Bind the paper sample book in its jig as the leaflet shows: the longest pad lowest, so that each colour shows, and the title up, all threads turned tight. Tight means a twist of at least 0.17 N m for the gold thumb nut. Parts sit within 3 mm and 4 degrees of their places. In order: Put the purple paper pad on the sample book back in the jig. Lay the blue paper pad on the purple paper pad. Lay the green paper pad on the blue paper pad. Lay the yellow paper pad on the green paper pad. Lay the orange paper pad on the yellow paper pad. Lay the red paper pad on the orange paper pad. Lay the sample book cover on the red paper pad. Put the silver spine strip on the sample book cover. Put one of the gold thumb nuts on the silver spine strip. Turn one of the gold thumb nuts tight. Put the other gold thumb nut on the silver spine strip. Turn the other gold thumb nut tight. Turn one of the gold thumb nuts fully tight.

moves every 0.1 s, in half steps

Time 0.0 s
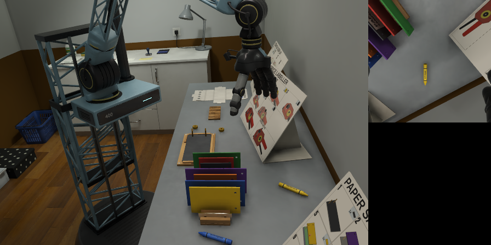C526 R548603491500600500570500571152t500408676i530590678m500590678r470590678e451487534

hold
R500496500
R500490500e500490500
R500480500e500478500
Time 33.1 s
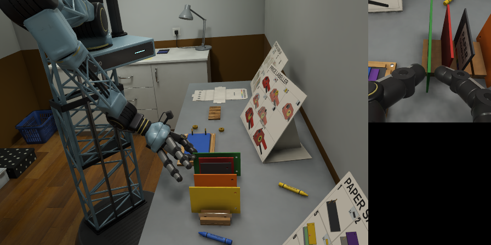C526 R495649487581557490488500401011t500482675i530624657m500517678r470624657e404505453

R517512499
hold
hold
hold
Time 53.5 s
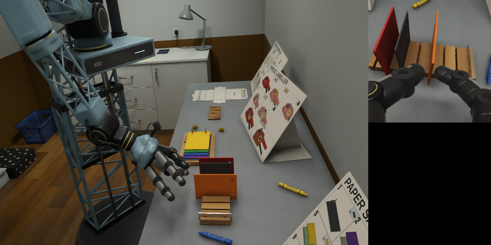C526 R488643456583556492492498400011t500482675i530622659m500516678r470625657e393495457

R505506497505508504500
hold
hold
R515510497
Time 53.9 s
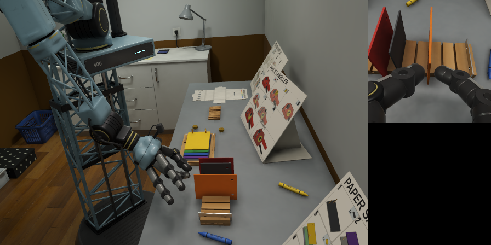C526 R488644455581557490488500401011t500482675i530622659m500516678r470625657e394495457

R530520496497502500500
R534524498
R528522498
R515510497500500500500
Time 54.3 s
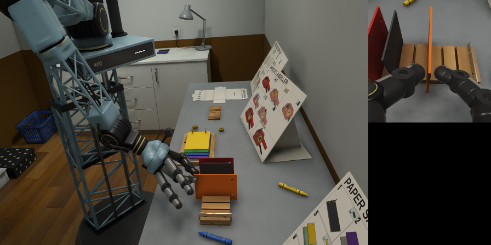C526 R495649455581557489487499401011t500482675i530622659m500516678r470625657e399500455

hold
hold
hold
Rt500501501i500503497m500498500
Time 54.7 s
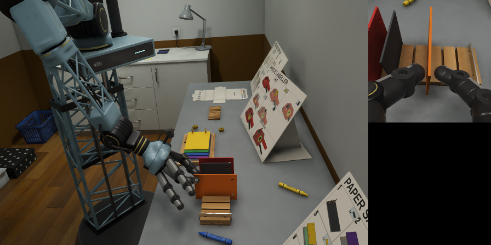C526 R495649455581557489487499401011t500482675i530622659m500516678r470625657e400500455

Rt500504501m500494500
Rt500504500
Rt500505500i500503497m500494500
Rt500506500m500494500
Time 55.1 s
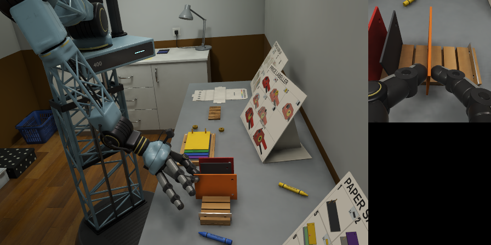C526 R495649455581557489487499401002t500486676i530621660m500511679r470625657e400500455

Rt500502500m500499500
Rt500508496i500502498m500486493r500497503
Rt500517491i500499501m500472484r500493506
Rt500524486i500495504m500463476r500493506
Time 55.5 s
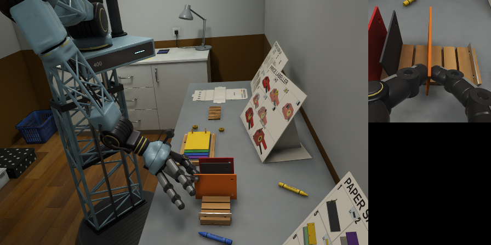C526 R495649455581557489487499401000t500488675i530619662m500509678r470621660e400500455

R500490500t500523487i500493506m500464477r500492506
R500472500t500523488i500492506m500463478r500492506
R500434500497496497500i500493505r500492506
R500402500492492493500r500492505
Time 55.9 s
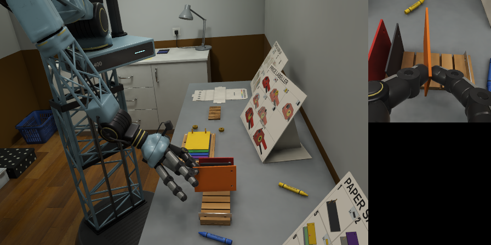C526 R496639454582556490489498401000t500489675i530608670m500509678r470611667e398494457

R499388502490490494500i500499501r500492505
R499392507488488492500r500492505
R498424527480478483500r500492505
R493460547471470475500r500492504
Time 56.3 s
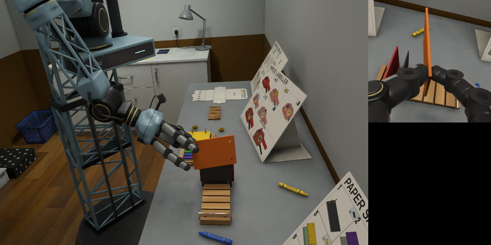C526 R495619459588548493501485401000t500489675i530608670m500509678r470602673e393478465

R493490557468466473500
R493508563467466471500
R493516566467464471500r500497501
R492516564467464471500
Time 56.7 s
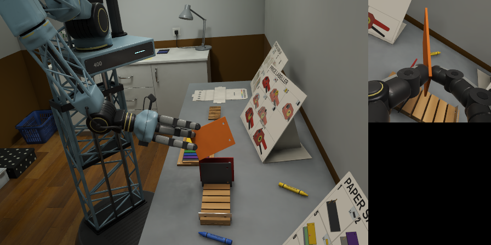C526 R494620472595530507520458411000t500489675i530608670m500509678r470596676e387489460

R493514563465464473500
R493516563465464473500
R493516563465464473500
R495514564468466473500
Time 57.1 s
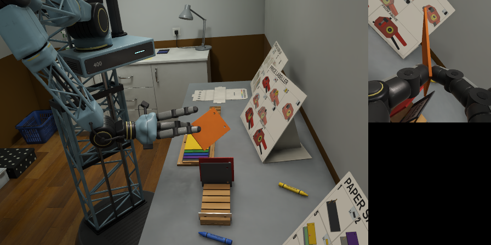C526 R492622486595515526529432433000t500489675i530608670m500509678r470595676e386502455

R495514564467466474500
R495514564467464474500e515546486
R495516564467464474500
R493522566465464473500
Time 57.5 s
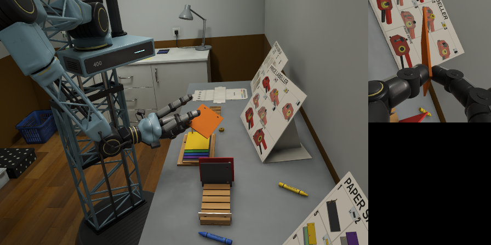C526 R491625501588506547527412461000t500489675i530608670m500509678r470595676e389512452

R494534571465464473500
R496546575467466474500
R496558575470468479500e538562490
R494568574473472482500e539566492
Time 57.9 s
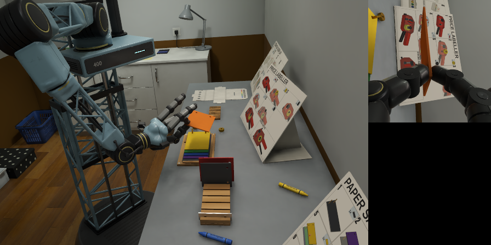C526 R489636517576505565516402489000t500489675i530608670m500509678r470595676e396524450

R495572573474474481500e541566493
R496570568478476483500e545564497
R498560548482482490500e533550499
R498546527491490495500
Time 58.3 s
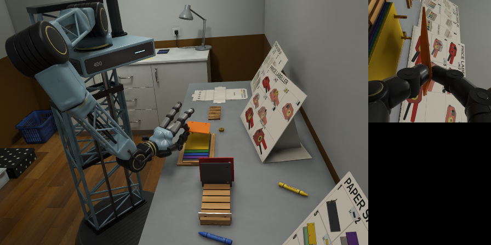C526 R489650530566508574505400505000t500489675i530608670m500509678r470595676e404538449

R498524509496496499500
R499508502
R500500500
hold
hold
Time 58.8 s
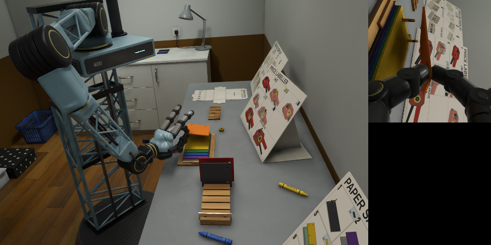C526 R488652530566508575505400506000t500489675i530608670m500509678r470595676e405541449

R500502500
R500506497
R500510497
R500510500
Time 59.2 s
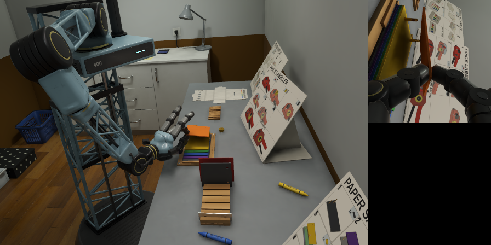C526 R488654530566508575505400506000t500489675i530608670m500509678r470595676e406541449

R500510500
R500510500
R500510500
R500510503499500502500
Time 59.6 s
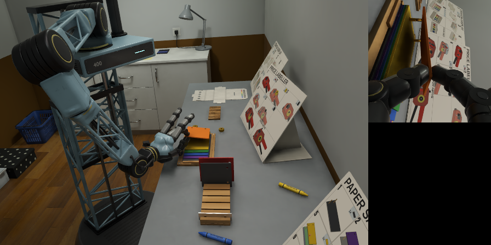C526 R488656530566508575506400506000t500489675i530608670m500509678r470595676e406543449

R500506503496500505500
R500504503493500505500
R502502501493500505500
R502502501495500506500
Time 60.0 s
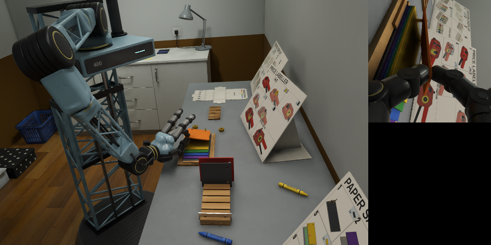C526 R489657531565514574509401510000t500489675i530608670m500509678r470595676e407541449

hold
hold
R502504501491500508500t500517492m500471484
R502506501481500516500t500506498m500489496
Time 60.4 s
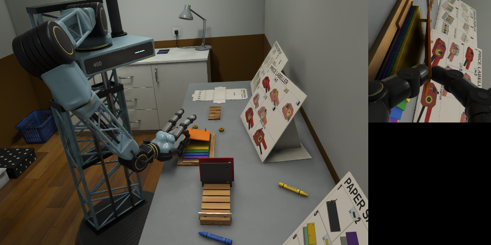C526 R489658531564521574514402515000t500488675i530608670m500509678r470595676e408538449

R502504501475500520500t500499500m500500501e513434503
R502504501473500522500m500501500
R503504500472500523500t500500499
R503504497475500523500m500500499e521440510
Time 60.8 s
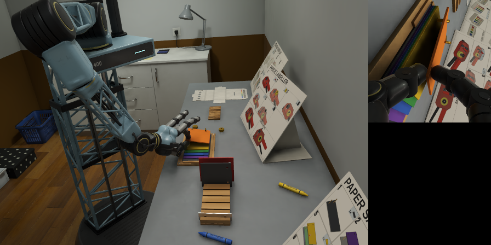C526 R489659530559545567529410534003t500485676i530608670m500511678r470595676e412525450

R498504490484498515500t500499499m500502499
R495504485t500496499i500505496m500506499r500510495
R494504479t500495499i500509494m500506499r500519489
R494502479t500495500i500509493m500504500r500520488
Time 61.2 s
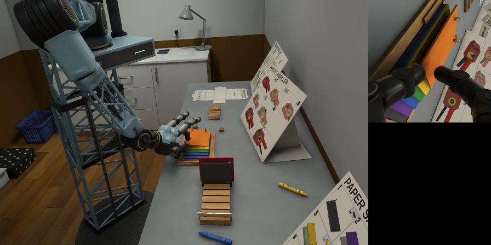C526 R488660527557550565533413538011t500483674i530614666m500517677r470608669e415519451

R494504476i500511491m500501501r500518488
R493502475502504501500t500496502i500509493r500511492
R482472484513518506500r500508494e459484499
R470440498525532511500t500497502i500503497m500499500e429466499
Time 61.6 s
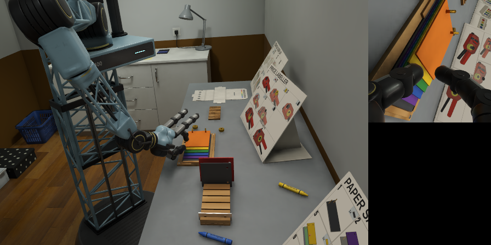C526 R485656523561548563539412529015t500479676i530624658m500517678r470623659e412516451

R470432498531538513500t500501501e419466502
R481446489534540513500t500502500i500501499r500501499e429478502
R494466474534540513500
R500482463534540513500
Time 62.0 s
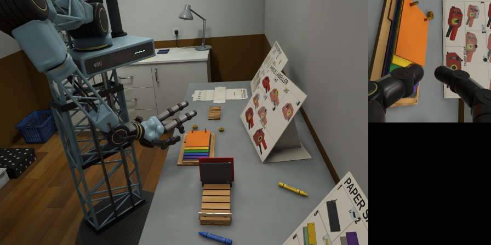C526 R482646519574541554552415494013t500480676i530625657m500517678r470624657e397511452

R507490458534540513500
R508494457534540513500e454510498
R508494457531540513500e455512500
R508494457531542513500e459508502
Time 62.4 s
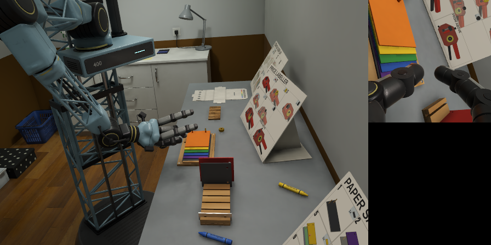C526 R483644509584538540553427457013t500480676i530625657m500517678r470624657e389512452

R510494458531542513500e461504503
R511492457531540513500e462502504
R510492455532540515500
R508492457532542515500
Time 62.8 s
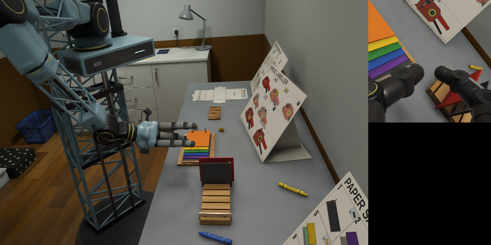C526 R486643499589540523543447427013t500480676i530625657m500517678r470624657e383512453

R510492458531542513500
R511492457531540513500
R511492457532540515500
R511492457531542516500
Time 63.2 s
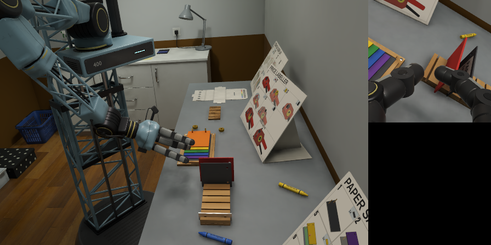C526 R488641489589546507521472406013t500480676i530625657m500517678r470624657e379509454

R511492457529542515500
R513494458529540515500
R518508468529538515500
R523520480526534512500
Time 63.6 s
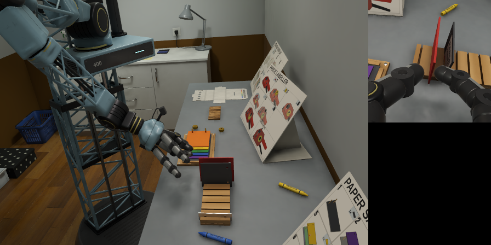C526 R491642480583555493494496400013t500480676i530625657m500517678r470624657e382503455

R516518490515520507500
R505506497
R499498502499502502500
hold
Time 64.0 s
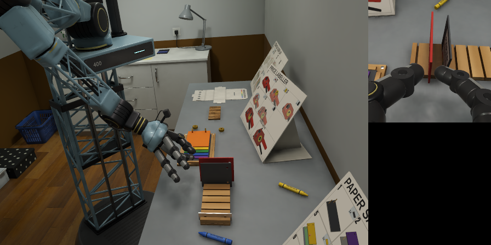C526 R492643480581557490488500401013t500480676i530625657m500517678r470624657e387504455

hold
R518512497
R532524496
R538526496
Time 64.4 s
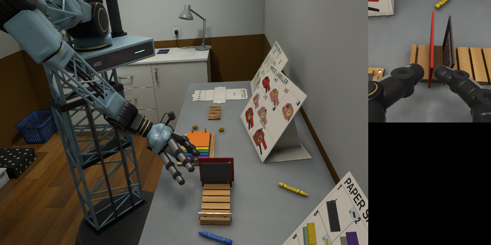C526 R497647479581557490488500401013t500480676i530625657m500517678r470624657e390506453

R531520495498502499500
R515512497
R506504500
hold
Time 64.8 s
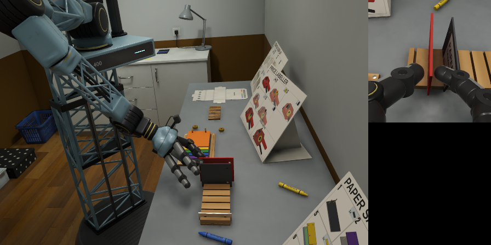C526 R500649479582557489487500401013t500480676i530625657m500517678r470624657e395510452

hold
Rt500503500m500498500
Rt500506500m500495500
Rm500495500
Rt500506500m500494500
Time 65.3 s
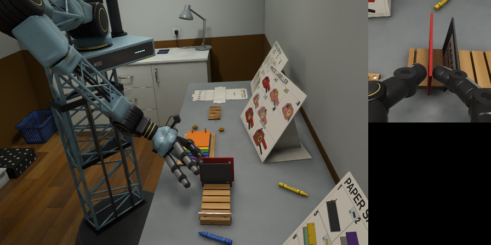C526 R500649479582557489487499401005t500485676i530625657m500513678r470624657e395510452

Rt500506500m500494500
Rt500504498i500499501m500494497
Rt500513493i500494505m500480489r500495504
Rt500521488i500493506m500467480r500493506
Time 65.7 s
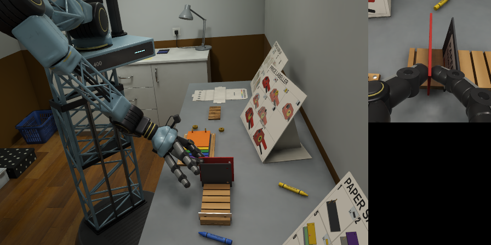C526 R500649479582557489487499401000t500488676i530623658m500510678r470623658e395510452

R500498500t500524487i500492506m500464478r500493506
R500488500i500492506r500492506
R500472500i500492506r500492506
R500438500496496499500i500492505r500492506
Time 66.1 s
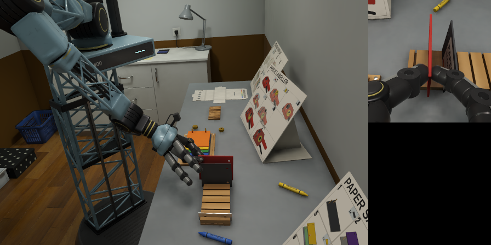C526 R500646479581557489487499401000t500489675i530613666m500509677r470614666e394507453

R499406502493492496500i500492505r500492505
R499390502491490492500i500492505r500492505
R499394504489488491500i500492505r500494504
R496422517482480484500i500492505r500493504
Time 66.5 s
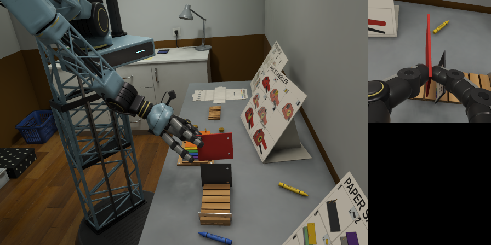C526 R500624479584553491494493400000t500489675i530604672m500509677r470605672e388488460

R492456533473470476500i500493504r500495502
R490486542468466473500r500498501
R489506543465466473500i500498501r500498501
R489514546465466473500r500496502
